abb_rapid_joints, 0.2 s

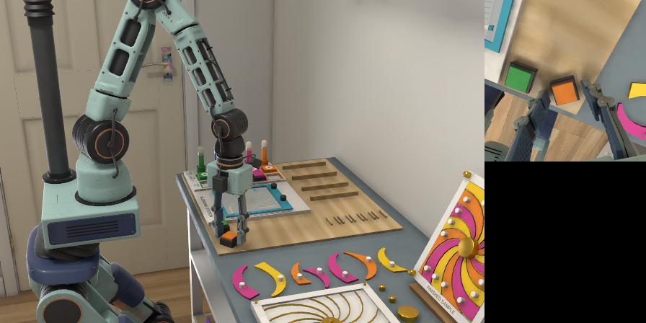R joints -20 20 -45 139 29 30 -88, 318 -111 40, 0 0 -100, 64 -77 0, 56. Torso joints 304. Base. Camera -2 -1375 747, 25 90 -37, 96 -27 0
MoveAbsJ [-20.2,20.0,-44.8,139.1,28.7,29.8,-87.8], vmax, fine, tool0;
g_MoveTo 55.6;
Set_torso [304.4];
Set_base [0.0,0.0,0.0];

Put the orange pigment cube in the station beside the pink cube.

MoveAbsJ [-19.9,20.1,-44.5,139.1,28.9,29.6,-88.0], vmax, fine, tool0;
